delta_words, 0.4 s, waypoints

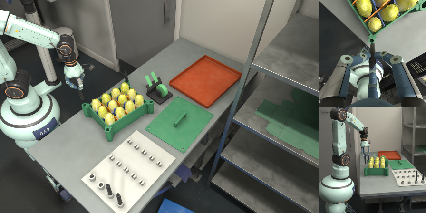R -419 911 966, 0 100 -1, -38 -1 -92, 11, tips 0 -14 146, 11 6 146, -13 7 146. Base. Camera 1152, 0 74 67, 100 -1 0

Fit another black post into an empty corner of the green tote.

R down 10 away 2 tipaway 0 close 11t500514492i481490488m518490488 B500500500
